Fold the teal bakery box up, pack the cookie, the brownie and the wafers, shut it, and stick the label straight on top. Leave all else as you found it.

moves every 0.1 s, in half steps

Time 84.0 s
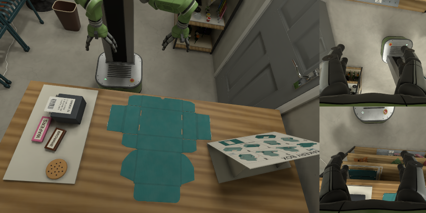C562 R448679424500600500600500503126t518426647i518574647m482574647r482426647e409637487 L553679438500600500400500497126t518574647i518426647m482426647r482574647e506638495

R499498502 L499498502
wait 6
B501502500
B505508499
R499500502 B510518497
B516528495
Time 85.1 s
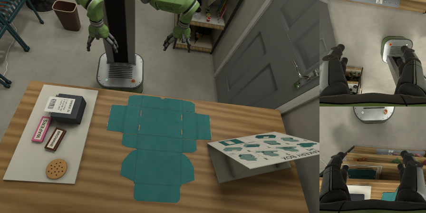C562 R450679422500600500600500502126t518426647i518574647m482574647r482426647e412637485 L556678435501600500400501498126t518574647i518426647m482426647r482574647e509638493

B522536494
B527544493
B530550491
B533556490
B535559490
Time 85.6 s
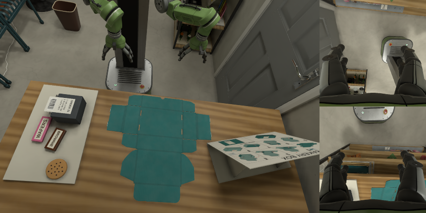C562 R474679407500600500600500499126t518426647i518574647m482574647r482426647e434637473 L579679417500600500400500501126t518574647i518426647m482426647r482574647e532638478

B537561490
B537561490
B536560490
B534557490
B532553490
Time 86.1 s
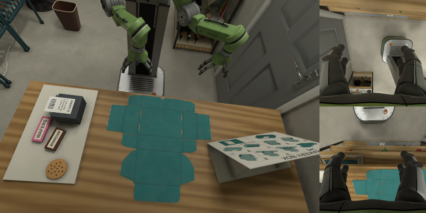C562 R501679388500600500600500495126t518426647i518574647m482574647r482426647e464637456 L607679394500600500400500504126t518574647i518426647m482426647r482574647e561638457

B529548492
B524541493
B519533495
Le501518496 B514524496
B509514498
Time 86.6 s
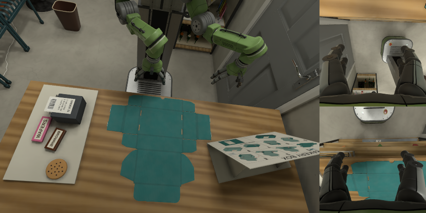C562 R516679377500600500600500493126t518426647i518574647m482574647r482426647e482637445 L622679381500600500400500506126t518574647i518426647m482426647r482574647e580639443

hold
hold
hold
Le502516494
hold
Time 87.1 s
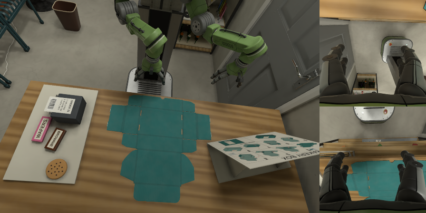C562 R516679377500600500600500493126t518426647i518574647m482574647r482426647e483637444 L622679381500600500400500506126t518574647i518426647m482426647r482574647e581640442

Le501518496
Le501516498
Le501516498
Le501516498
Le501516498
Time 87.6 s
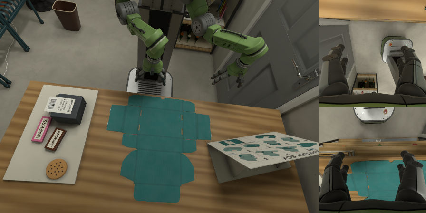C562 R516679377500600500600500493126t518426647i518574647m482574647r482426647e483637443 L622679381500600500400500506126t518574647i518426647m482426647r482574647e581640442

hold
hold
hold
R499494502 L499492502
R499482502e500482500 L499482502e500482500
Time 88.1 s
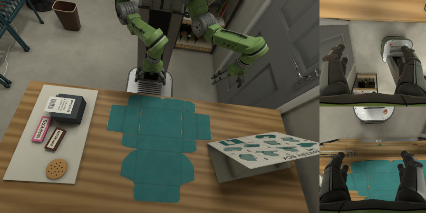C562 R516678377500600500600500493126t518426647i518574647m482574647r482426647e483637443 L622678381500600500400500506126t518574647i518426647m482426647r482574647e581639442

R499472504e500472500 L499472504e500474500
R499476504e500476500 L499476504e500476500
hold
hold
hold
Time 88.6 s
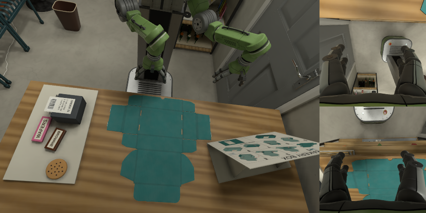C562 R516675377500600500600500493126t518426647i518574647m482574647r482426647e483633443 L622675381500600500400500506126t518574647i518426647m482426647r482574647e581635442

hold
hold
E494501
E473506
E442512
E412519
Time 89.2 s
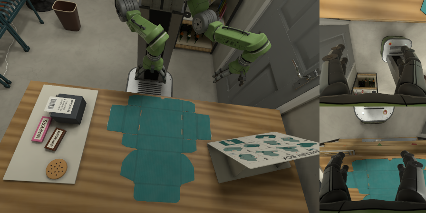C562 R516675377500600500600500493126t518426647i518574647m482574647r482426647e483633443 L622675381500600500400500506126t518574647i518426647m482426647r482574647e581635442

E399522
E407520
E436514
R498498502
hold
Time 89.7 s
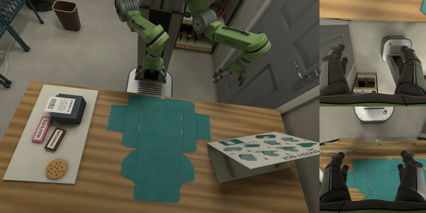C562 R516675377500600500600500493126t518426647i518574647m482574647r482426647e483633443 L622675381500600500400500506126t518574647i518426647m482426647r482574647e581635442

hold
hold
hold
hold
R467496479490498516500 L491498491500512500500
R431490454478494531500 L483500478500526500500
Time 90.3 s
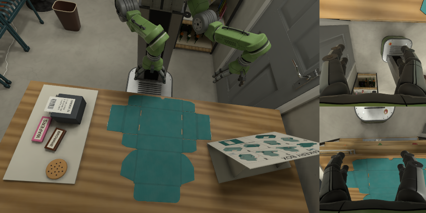C562 R516675377499600500600501493126t518426647i518574647m482574647r482426647e483633443 L622675381500600500400500507126t518574647i518426647m482426647r482574647e581635441

R391472429467490551500e500504498 L472504464498546500500e503500492
R362454417462486568500 L463506453498560500500e503496479
R353428419461486579500 L455506442498572500500e504500471
R358406430466486584500 L452506436498578500500e505500465
R370382442473486589500 L450508437498580500500
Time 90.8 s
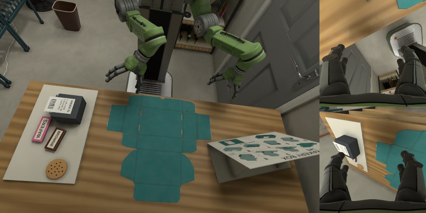C562 R480661355446578468583556496126t518426647i518574647m482574647r482426647e483633443 L612677367500600500419500559126t518574647i518426647m482426647r482574647e582635435

R384364452479488592500 L452506436496580501500
R406354465485490591500 L452506436496580501500
R428348476489492593500 L452506436496580501500
R453346485495494592500 L453506438494580501500
R473346492499498591500 L453506438492580501500
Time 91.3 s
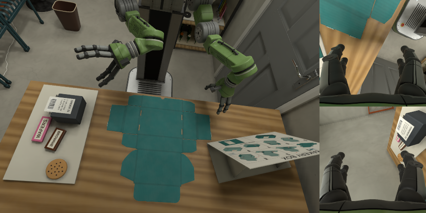C562 R457623346412515455521598493126t518426647i518574647m482574647r482426647e483633443 L600679350499600498478502597126t518574647i518426647m482426647r482574647e582637423

R498346498503502592500 L452506436492580499500
R518352501506506594500e499514494 L452506436494578499500e496504472
R539364502509508592500 L452506436493578497500
R553378502513512589500 L452506436492580497500
R571392500515516589500 L450504435492580497500
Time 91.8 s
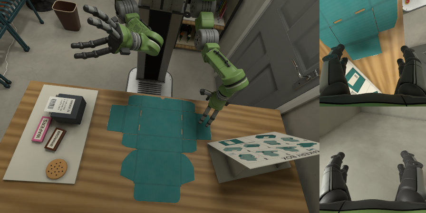C562 R463585345424451457446584502126t518426647i518574647m482574647r482426647e483634441 L588681333497600494547507588126t518574647i518426647m482426647r482574647e580638411

R584408496517520588500 L448506433490578497500
R594426490519522586500 L445508425488576498500
R599444483521524586500 L439510418486574498500
R603464475523528586500 L435510415485570496500
R606482466523530586500 L435510415483566494500
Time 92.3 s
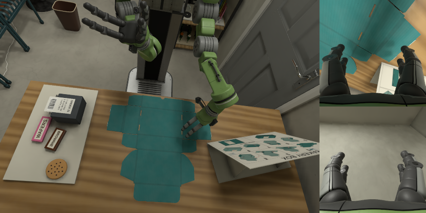C562 R488567341466417456407523528126t518426647i518574647m482574647r482426647e483635440 L573684313494599488591511539126t518574647i518426647m482426647r482574647e576636396

R603502459524532583500 L440510420483562494500
R594516452524534579500 L447508427483556496500
R572526455521528564500e501488490 L460506445487544496500
R549526464517520546500 L474504463490530497500
R526516482510510527500 L487500484494514499500
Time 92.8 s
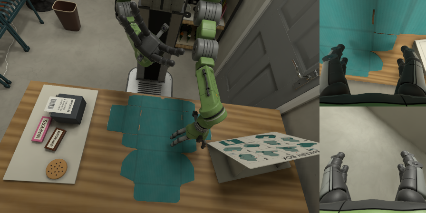C562 R510571329504417444421463549126t518426647i518574647m482574647r482426647e483633438 L561686295490598481599509495126t518574647i518426647m482426647r482574647e571629385

R509506495504504512500 L496500499
hold
hold
hold
hold
R499498504
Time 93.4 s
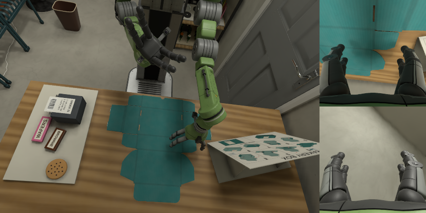C562 R512572328507419442424458550126t518426647i518574647m482574647r482426647e483633437 L560686295490597480599509494126t518574647i518426647m482426647r482574647e571629385

R499496506 L501496504
hold
hold
hold
hold
R515518482512504512500
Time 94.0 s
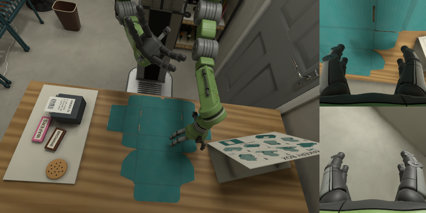C562 R512571328507419442424458550126t518426647i518574647m482574647r482426647e483633438 L561686295490597480599509494126t518574647i518426647m482426647r482574647e571629385

R535540461526506526500
R550572440541510543500
R556598429553512555500
R548620430558512562500
R534632440560512562500
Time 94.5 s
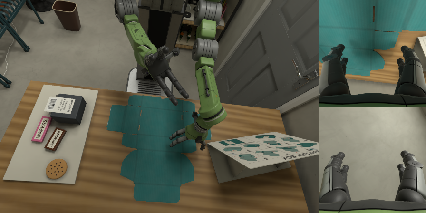C562 R524592313526451417452419533126t518426647i518574647m482574647r482426647e483630438 L561686295490597480599509494126t518574647i518426647m482426647r482574647e571629385

R516644455560514562500
R502650469560514564500
R486658474558514566500
R476662471556510567500
R466662464555504569500
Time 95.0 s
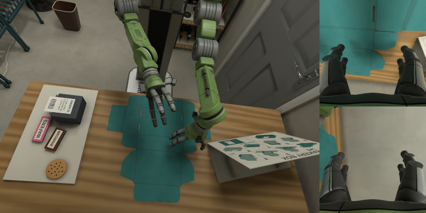C562 R523633302526513404507401488126t518426647i518574647m482574647r482426647e483627436 L561686295490597480599509494126t518574647i518426647m482426647r482574647e571629385

R464660463553496569500
R463650467552486567500
R464638475554478565500
R463614485551470561500
R462596491551462557500
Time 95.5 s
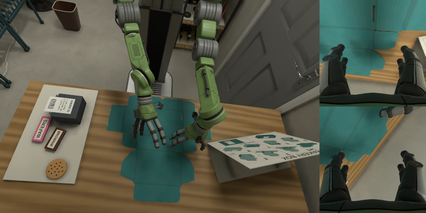C562 R513672294514565425563436456126t518426647i518574647m482574647r482426647e487621417 L561686295490597480599509494126t518574647i518426647m482426647r482574647e571629385

R464576499550454551500
R464556503549448543500
R461534510548442537500
R460514514547440533500
R466500515538448525500
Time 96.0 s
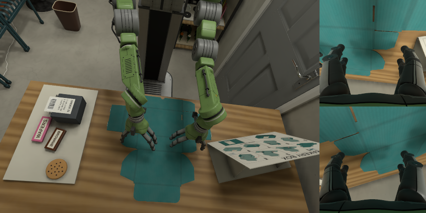C562 R504687296509593465596483478126t518426647i518574647m482574647r482426647e486612394 L561686295490597480599509494126t518574647i518426647m482426647r482574647e571629385

R476492516526462514500
R488492512513478506500e496482474 Le499506494
Re499542492
R499498504
hold
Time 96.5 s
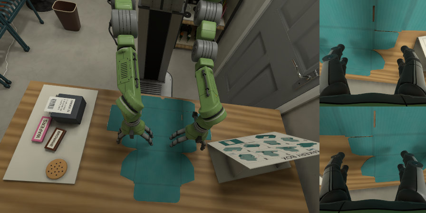C562 R501686298508597479599491495126t518426647i518574647m482574647r482426647e486608387 L561686295490597480599509494126t518574647i518426647m482426647r482574647e571631385

R499500504 L501502504
R497516510500502500500e500524502 L505518507500502500500e499500496
R494532517500502502500e499544508 L510534513e505510507
R495542519e497550510 L511542517e506516511
R494538517e499524504 L510540513500502498500e505516507
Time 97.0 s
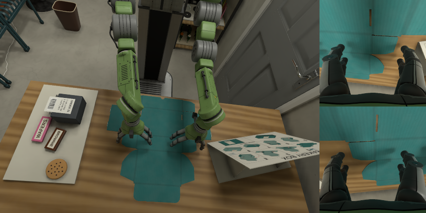C562 R500692300507598479600492494126t518426647i518574647m482574647r482426647e486615390 L562692297490597480599509493126t518574647i518426647m482426647r482574647e572633387

R496534513500502500500 L507536509
R499530508 L503530506
R505518507 L495518509
R508506513e502546514 L488508516e498500502
R500502516500498500500 L481502521500498502500
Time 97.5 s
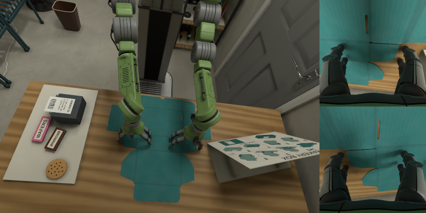C562 R500698302506598479599492494126t518425646i518574647m482574647r482426647e486620391 L562698298491598480599508492126t518576646i518426647m482426647r482574647e572635388

R490500516500496500500 L475500524500496502500
R476500514500496498500 L469500525498494502500t501497501
R470500513500494498500 L467500523500494500500
R477500509 L476500518
Rt501501500 L489500508500498502500t500496502
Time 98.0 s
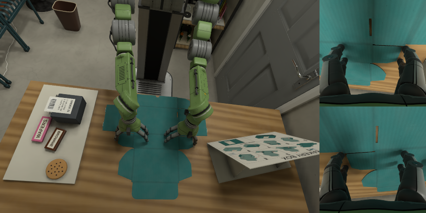C562 R496698305507598479600492498126t518426646i518574647m482574647r482426647e483625394 L556698303492598480600507495126t519576646i518426647m482426647r482574647e569638393

L498500502
Lt500496502
B499500500
Rt500501501 Lt500495501 B491498500
B477494501
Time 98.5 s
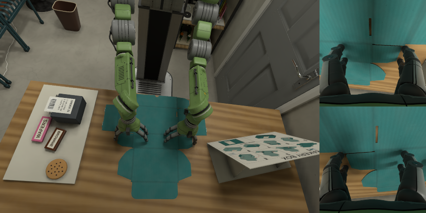C562 R496698305507598479600492498126t518425646i518574647m482574647r482426647e483624395 L556698303492598480600508496126t518575646i518426647m482426647r482574647e569638394

B462489501
Rt501503501 B451486501
Lt502495502 B447485501
Rt502503501 Lt502495502 B450486501
B461489501
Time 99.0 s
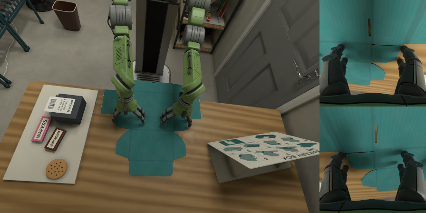C562 R491697331507597479600492498126t518426647i518574647m482574647r482426647e478625419 L551697329492597479600508496126t519572647i518426647m482426647r482574647e564639418

Rt501502501 Lt501498501 B477494501
Rt499500500 Lt500500501
Rt500499500 Lt500501500
Rt499499500 Lt500502500
hold
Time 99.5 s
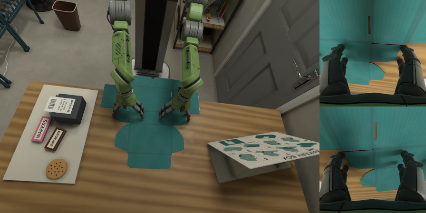C562 R490698334507598480600492498126t519424646i518574647m482574647r482426647e477624424 L550698333492598480600507497126t520573647i518426647m482426647r482574647e563638423

Rt499503501 Lt499499500
Lt499499500
Rt500503501
hold
hold
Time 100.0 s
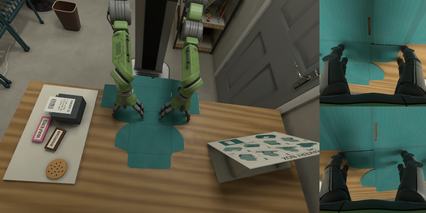C562 R490698335507598479600492498126t518426647i518574647m482574647r482426647e477625424 L550698334492598480600508496126t518574647i518426647m482426647r482574647e563638424

R501486504500500500500 L501478504
R504474512502500502500t501502500 L502458512
R512474527507500503500 L509456533503502510500t500501500
R519488546513500504500t500499500 L515474561508502517500
R527500565521500507500 L522486586512502525500
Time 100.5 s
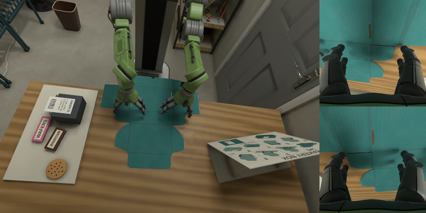C562 R491695339506598483600494498126t519428647i518574647m482574647r482426647e479624427 L551692338488597481599512496126t518574647i518426647m482426647r482574647e566640428

R531504574523500509500 L526490601512504531500
R528508567521500507500e518502510 L528492609513504533500e521516537
R519514552517500506500e513514506 L528492611515504534500e532524568
R510522529510500503500 L528492611515504534500
R504530514 L528496611515506532500
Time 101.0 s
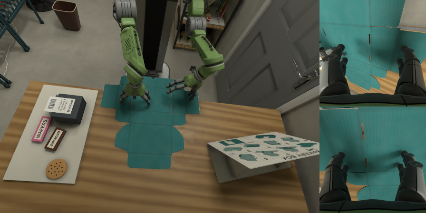C562 R498697354500600499600500497126t518426647i518574647m482574647r482426647e482625430 L557689364462592492593538496126t518574647i518426647m482426647r482574647e574647447

R501520506502500500500 L524494602512506531500
R499508504 L517502591512504527500
L505520564509502521500
L489540536506502515500
Rt500500499 L472542516505502509500
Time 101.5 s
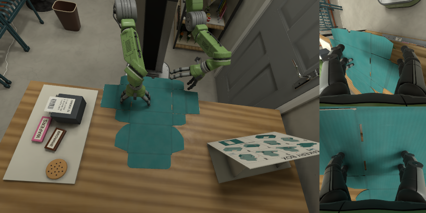C562 R498700355500600500600500497126t518426647i518574647m482574647r482426647e482626429 L561691386442582500582558497126t518574647i518426647m482426647r482574647e575649459

L460530506503502506500
L460508504
Rt501501500 L466486505
L474460504499500496500
L476442501499500492500
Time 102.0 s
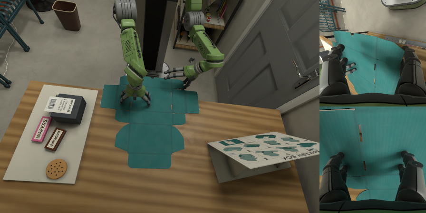C562 R498700355500600500600500497126t519426646i518574647m482574647r482425646e482626430 L552693387440580502580560498126t519576646i518426647m482426647r482576646e573650461

Rt500501501 L468436501498500486500t500497500r500497501
L456440500499500482500
Rr500502501 L444452502499500478500t500498500r500497501
L436468503499500480500
L430484504499500480500t500500501r500498501
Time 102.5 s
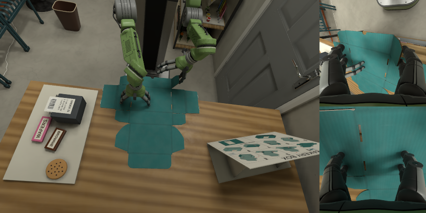C562 R498700355500600500600500497126t519426647i518574647m482574647r482425646e482626430 L541680387454589501589546497126t519573646i518426647m482426647r482574646e569645461

Ri500501500 L428498504499500480500
L430512504499502482500
L434524503499502482500r500498501
L442536502499500482500
L450544503500500484500
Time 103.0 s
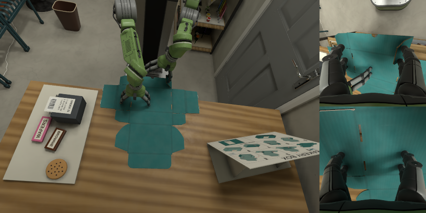C562 R498700355500600500600500497126t519426647i518574647m482574647r482426647e482626430 L524684388471596501596529497126t519574647i518426647m482426647r482574647e563645458

Rt499500500 L464540503498500488500
L478530503499500492500
L488522502499500494500
Rr500502500 L494516503499500496500
Ri500501499 L510494503495498493500
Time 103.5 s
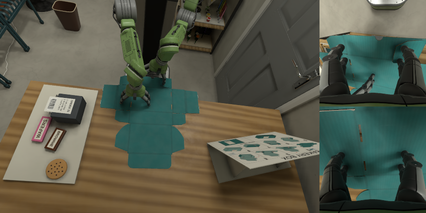C562 R498700355500600500600500497126t518426647i518574647m482574647r482426647e482626430 L519692388479598501598521497126t519574647i518426647m482426647r482573647e560647457

L533470501490498487500
Rr500502501 L559460502486498484500r500501500
L575466502486498484500
L573476502486498486500e516510526
L559486502488500488500e513512522
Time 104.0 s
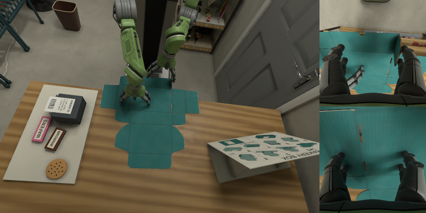C562 R498700355500600500600500497126t518426647i518574646m482574646r482426646e482626430 L533685388490599490600509497126t519574647i518426647m482426647r482574647e563647463

L535494501493500493500e508508513
Rt501500500 Le503502504
Ri500500501r500502501
hold
hold
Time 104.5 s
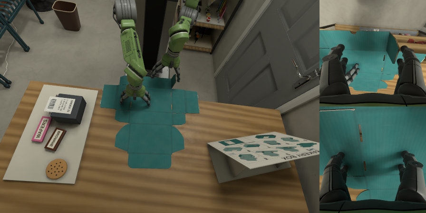C562 R498700355500600500600500497126t519426647i518575647m482574646r482426647e482627430 L537684388493599487600506497126t519574647i518426647m482426647r482574647e564648465

Ri500499500
hold
L498500500
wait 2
Rt499500500
hold
R499496504t500506500i500494500m500494500r500506500 L504502487502500498500
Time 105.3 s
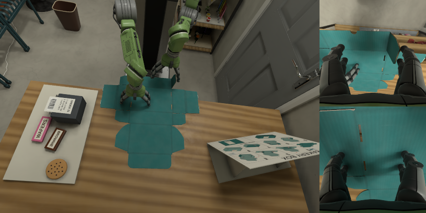C562 R498700355500600500600500497126t518426647i518574646m482574647r482426647e482627430 L537684387493599487600506497126t519574647i518426647m482426647r482574647e564648465

R499480504t500511500i500488500m500489500r500511500 L511506464508500497500
R495468507500500498500t500512500i500488500m500488500r500511500 L519512435513498494500
R490468514499500494500t500510500i500489500m500489500r500511500 L522518412517498492500
R478480527500500488500t500507500i500489500m500489500r500511500 L520524400515498492500
R466490543501500482500t500505500i500488500m500489500r500511500 L513528395507498495500
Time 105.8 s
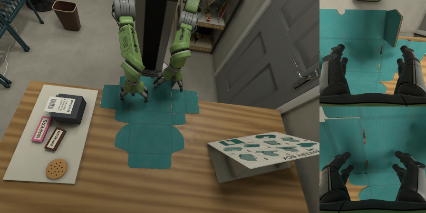C562 R497695357502600500600498497104t518440647i518560647m482560647r482440647e480627434 L541688373498600497600502498126t519574647i518426647m482426647r482574647e560643445

R457496555501500476500t500505500i500489500m500489500r500511500 L505532408502498498500
R452498563500498472500t500506500i500489500m500489500r500511500 L500536429
R451498566500498470500t500507500i500488500m500489500r500511500 L500538458498500498500
R451498566500500470500t500508500i500490500m500490500r500510500 L501542482
R451498566500500472500t500509500i500495500m500495500r500504500 L499534496
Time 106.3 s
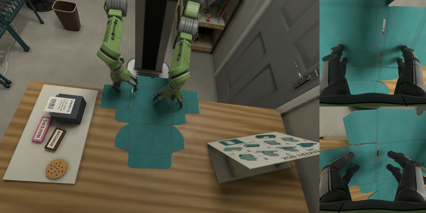C562 R485694372528596499596472498074t518451647i518541647m482542647r482458647e470632450 L542698354500600501600500499126t519574647i518426647m482426647r482574647e558639429

R450500564500498472500t500509500i500497500m500496500r500504500 L500518502
R454502559500498472500t500509500
R461506552500500474500t500508499i500483497m500482497r500518497 Lt500500499
R473512540501500480500t500501500i500499500m500499500r500501500 Lr500499499
R490526530502498486500t500501500r500498500 L500506502
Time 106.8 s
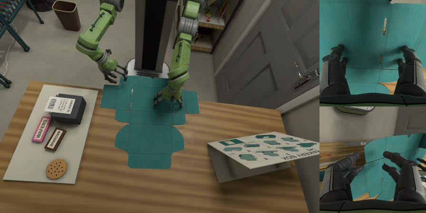C562 R475694386549587499587451498051t518463646i518530646m482530646r482470646e464634462 L542700354500600500600500499126t519574646i518426646m482426646r482574647e558640429

R504534516501498490500t500499500
R513538508501500494500
R522528501 Lt499500501r500499501
R535514501500500498500
R538494501 Lt499499501
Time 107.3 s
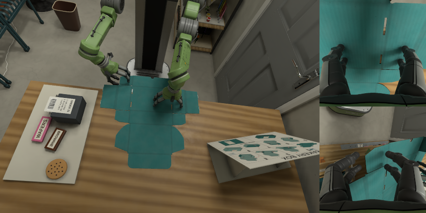C562 R478702388554584500584446499060t518462646i518537647m482538647r482462647e464637463 L542700354500600500600500499126t519575646i518426646m482426646r482575646e558640429

R533480501
R524464499501500504500
R518448499501500508500 Lr500499501
R522440501500500512500t500501500
R533442501500500514500e513486506 Li500501500m500501500r500498501e500500500
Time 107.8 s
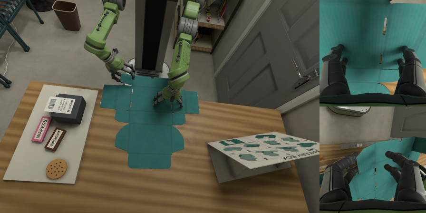C562 R485692388550587499587450499061t518461646i518537647m482538647r482462647e467634465 L542700354500600500600500499126t518574647i518426646m482426646r482575646e558640429

R544450500500500516500t500502500e516496502 Li500501501e500498500
R552458499500500516500 Lm500501501
R561472500500500516500 Lm500501501
R565486501502500516500
R567500501502500516500r500501500 Lt500499500
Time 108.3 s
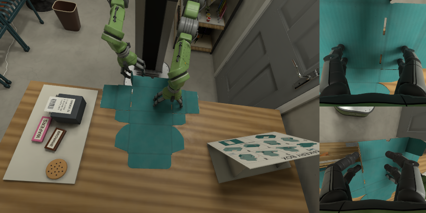C562 R498683388536593500593464498060t518462647i518537647m482538647r482461647e472632465 L542700354500600500600500499126t518574647i518426647m482426647r482574647e558639429

R564512499500500516500
R561526500500500516500
R555538500500500516500 Li500502500
R542538500500498512500
R526532500499500508500 Lt500499501
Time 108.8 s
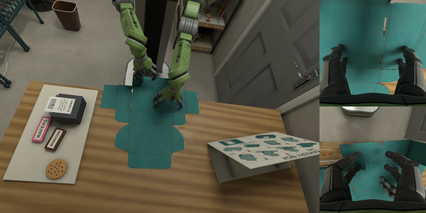C562 R511689388523597500597477498059t518462646i518537647m482538647r482461647e477633462 L542700354500600500600500499126t518574646i518426647m482426647r482574647e558639429

R514522502499500506500
R510520503t500499500
R498504500497500507500
R478480501495500509500
R454458504490502514500 Lm500502500
